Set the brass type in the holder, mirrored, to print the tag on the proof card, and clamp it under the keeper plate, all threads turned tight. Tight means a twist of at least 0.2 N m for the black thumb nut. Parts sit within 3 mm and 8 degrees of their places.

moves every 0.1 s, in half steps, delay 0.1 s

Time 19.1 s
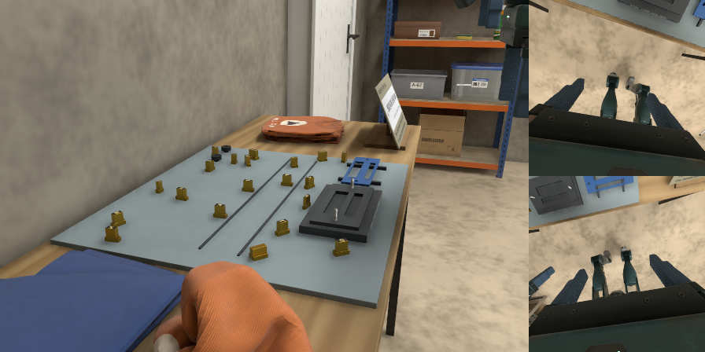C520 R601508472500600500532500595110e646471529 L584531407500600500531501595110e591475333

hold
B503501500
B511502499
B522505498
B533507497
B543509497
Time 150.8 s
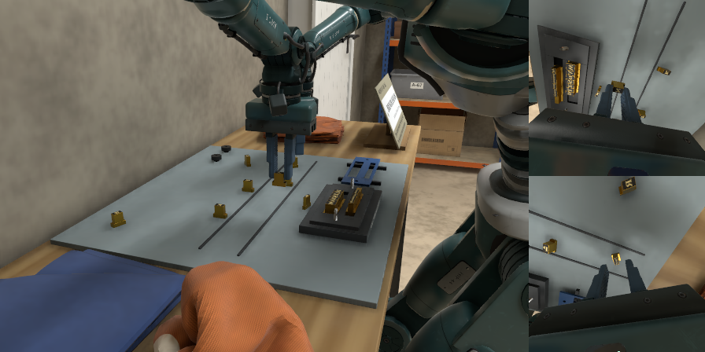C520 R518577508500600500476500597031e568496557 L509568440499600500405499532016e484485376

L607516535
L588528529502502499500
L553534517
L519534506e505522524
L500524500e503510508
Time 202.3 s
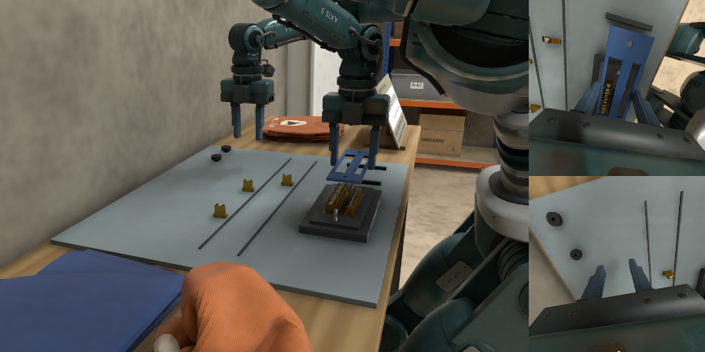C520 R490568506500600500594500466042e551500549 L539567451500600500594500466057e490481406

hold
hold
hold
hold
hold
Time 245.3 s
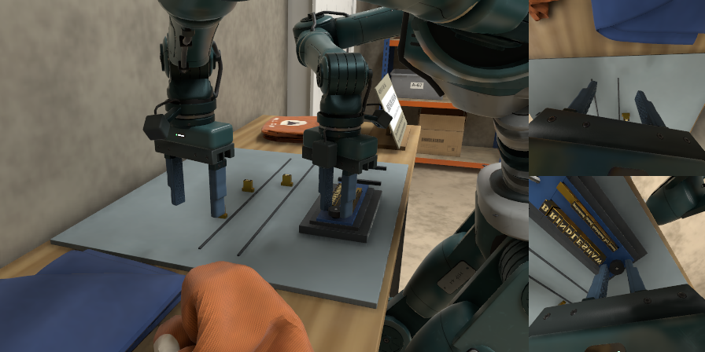C520 R528577422500600501573501432030e526513496 L474568407500600500418500558068e495485341

R500500500500386500500
R500500500498386501500
R502500499500400500492
R500500500500476500500
R500500500499558498500
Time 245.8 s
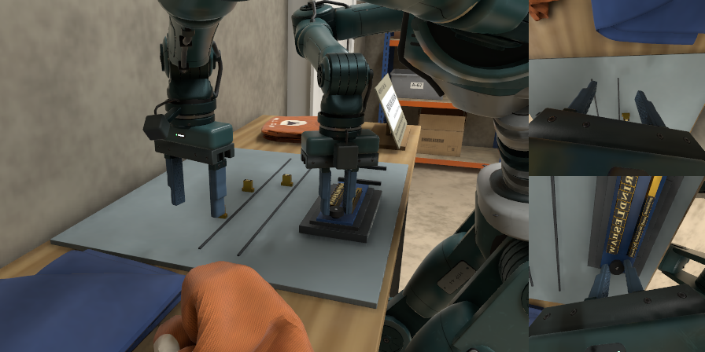C520 R528577422499600501599501516025e525508496 L474568407500600500418500558068e495485341

R500500500499604498500
R500500500500614500496
R500500500500608500500e506526504
R500500500500594500500
R500500500500558500500
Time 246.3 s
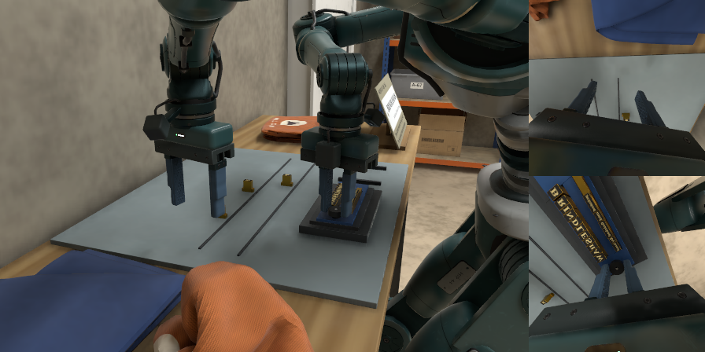C520 R528577422500600500575500434025e526512496 L474568407500600500418500558068e495485341

hold
hold
hold
R500500500500462500510
R500500500500424500505
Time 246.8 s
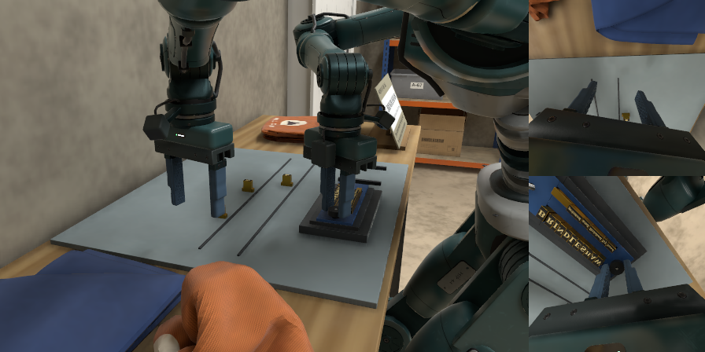C520 R528577422500600500564500423025e526514497 L474568407500600500418500558068e495485341

R500500500500400500500
R500500500500392500500
R500500500500386500500
R500500500500400500492
R500500500500476500500
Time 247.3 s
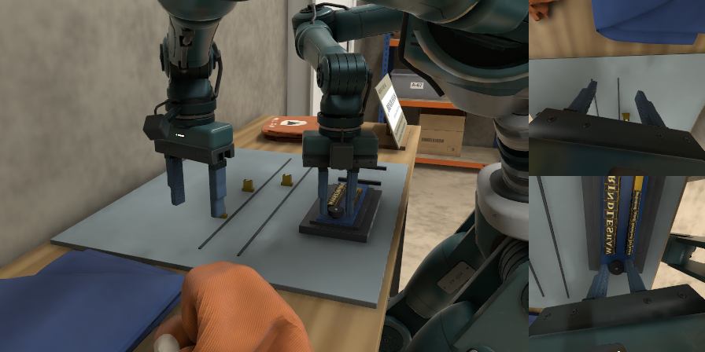C520 R528577422500600500600500504026e525509496 L474568407500600500418500558068e495485341

R500500500500560500500
R500500500500604500500
R500498500500614500496
R500498500500614500500
R500498500500600500510
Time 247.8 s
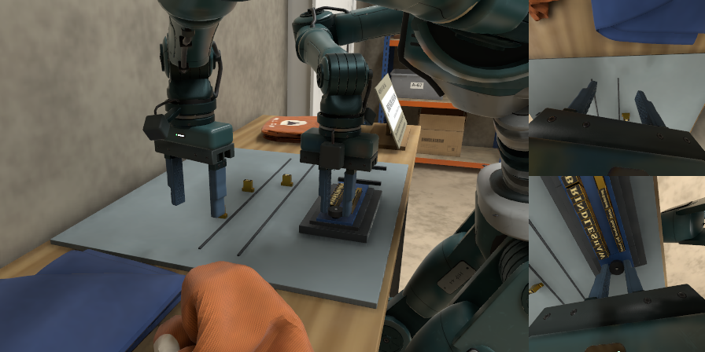C520 R528577422500600500585500447025e526511496 L474568407500600500418500558068e495485341

R500498500500524500505
R502500499500442500500
R502502499500396500500
R500502500500386500500
R500500500500384500500
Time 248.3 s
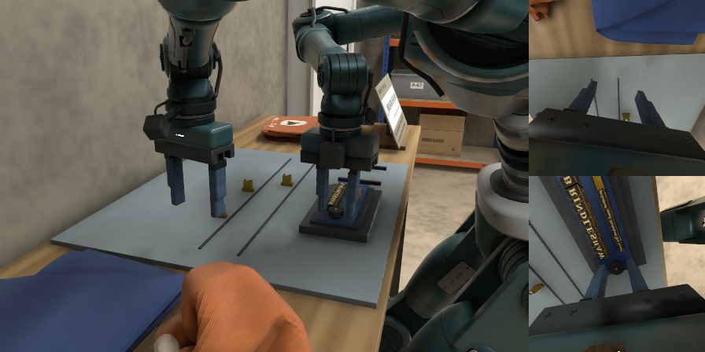C520 R528577422500600500594500465034e526511496 L474568407500600500418500558068e495485341

R500500500500400500492
R500500500500476500500
R500500500500560500500
R500500500499604498500
R500500500499614498496e506528504
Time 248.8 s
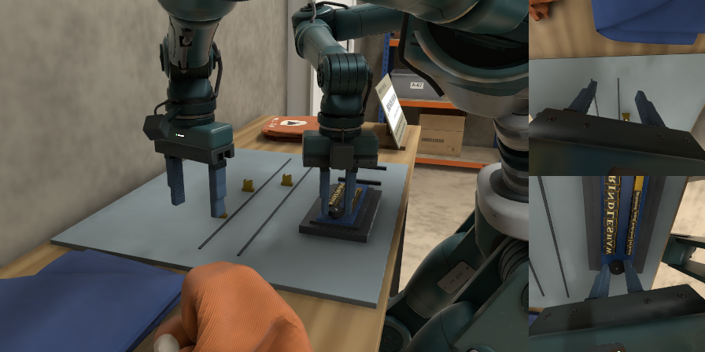C520 R528577422500600500599501485025e525508496 L474568407500600500418500558068e495485341

R500500500500614500500
R500500500500600500510
R500500500500524500505
R500500500500442500500
R500500500500396500500
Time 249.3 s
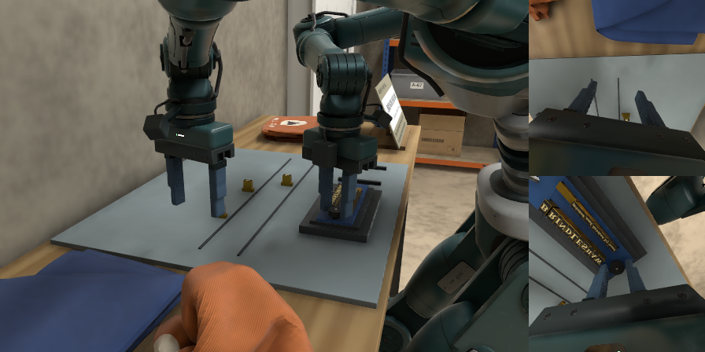C520 R528577422500600500573500432030e526513497 L474568407500600500418500558068e495485341

R500500500500386500500
R500500500500384500500
R500500500500400500492
R500500500500476500500
R500500500500560500500
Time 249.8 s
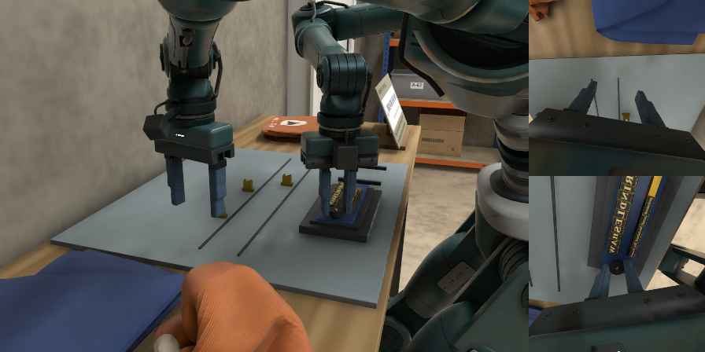C520 R528577422500600500599500516025e525508496 L474568407500600500418500558068e495485341

R500500500500606500500
R500498500500614500497
R500498500500614500497
R500498500500600500506
R500498500500524500500
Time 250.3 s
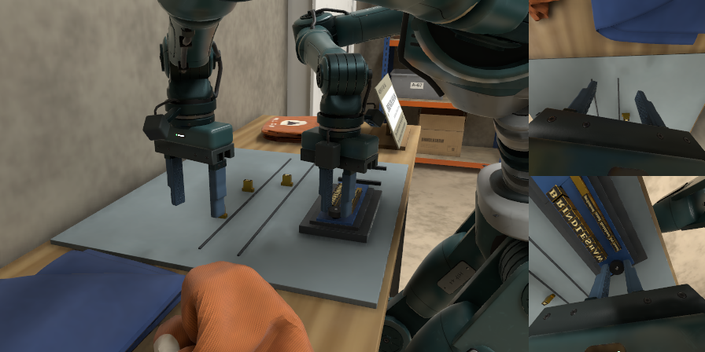C520 R528577422500600500573500432026e526512496 L474568407500600500418500558068e495485341

R500500500500440500500
R500502500500396500500
R500500500500386500500
R502500499500386500500
R500500500500400500491
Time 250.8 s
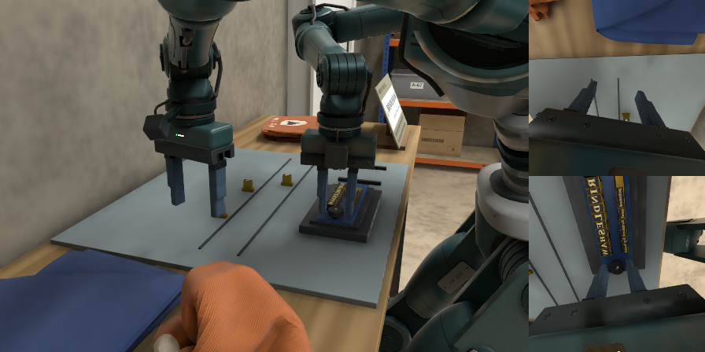C520 R528577422500600500599500485031e525509496 L474568407500600500418500558068e495485341

R500500500500476500500
R500500500500560500500
R500500500500606500500
R500500500500612500500e506528504
R500500500500606500500
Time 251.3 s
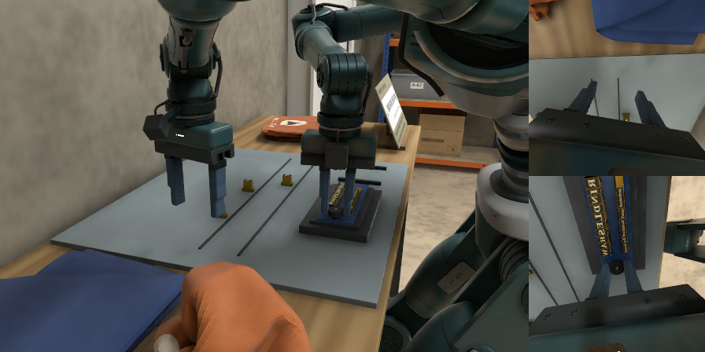C520 R528577422500600501594500465024e525509496 L474568407500600500418500558068e495485341

R500500500500594500500
R500500500500558500500
hold
R500500500500504500500
hold
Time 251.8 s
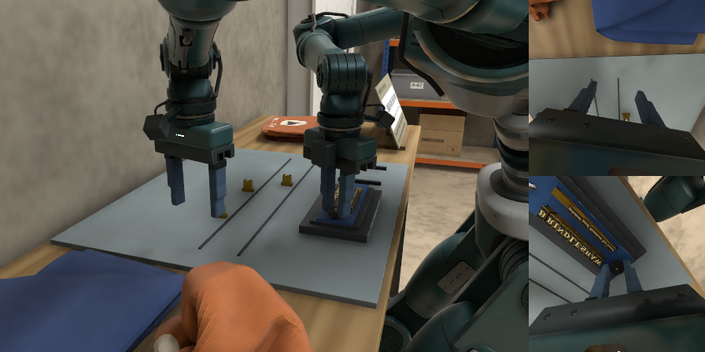C520 R528577422500600501563500422024e526514496 L474568407500600500418500558068e495485341

hold
R500500500500462500506
R500500500500422500500
R500500500500398500500
R500500500500392500500
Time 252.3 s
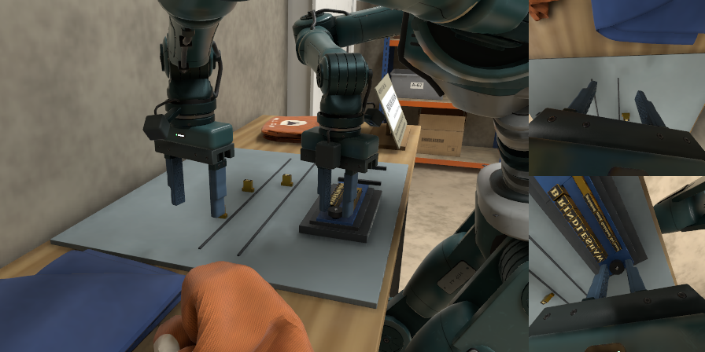C520 R528577422500600501585500448030e526512496 L474568407500600500418500558068e495485341

R499500498498388501500
R500500500500402500492
R500500500500476500500
R500500500500558500500
R500500500500604500500
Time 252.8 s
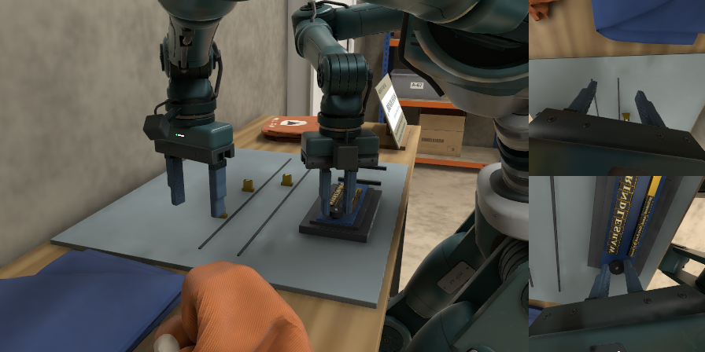C520 R528577422500600500600500505024e525508495 L474568407500600500418500558068e495485341

R500500500500614500500
R500498500499614498500
R500498500499600498507
R500498500500524500500
R502500499501442502500
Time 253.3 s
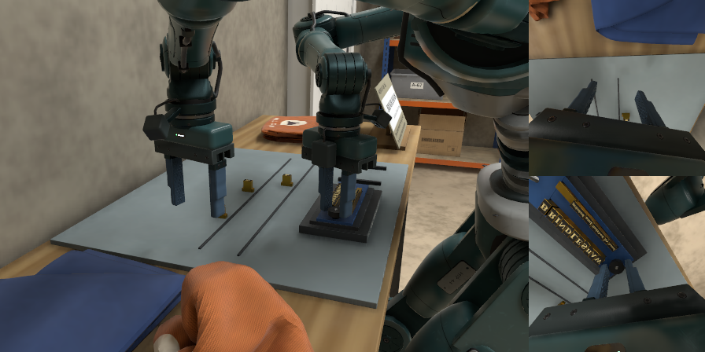C520 R528577422500600500565500424031e526513496 L474568407500600500418500558068e495485341

R502502499500396500500
R500500500500386500500
R498500501500386500500
R500500500500400500491
R500500500500476500500
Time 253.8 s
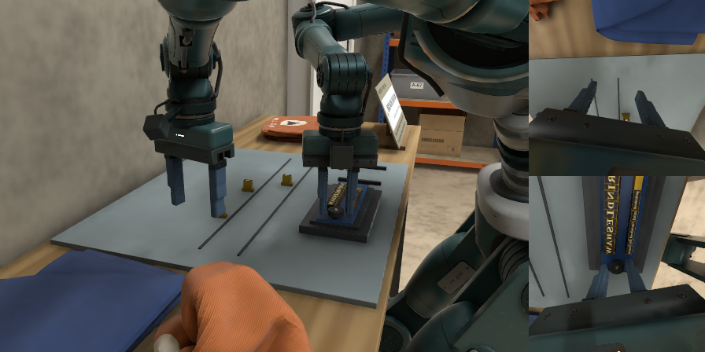C520 R528577422500600500600500504031e525508495 L474568407500600500418500558068e495485341

R500500500500560500500
R500500500500604500500
R500500500500614500500
R500500500500614500500
R500500500500600500507
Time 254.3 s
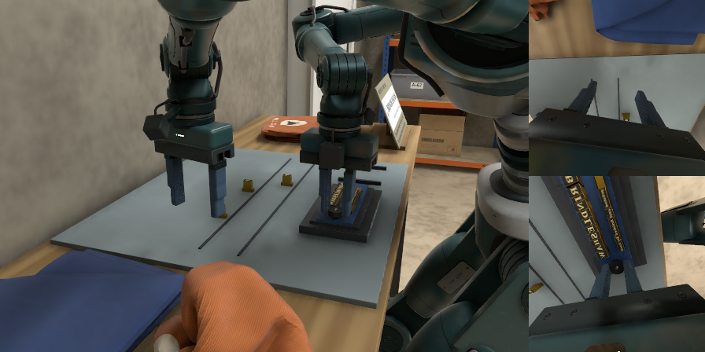C520 R528577422500600501585500447024e526510496 L474568407500600500418500558068e495485341

R500500500500524500500
R500500500500442500500
R500500500500396500500
R500500500500386500500
R500500500500386500500
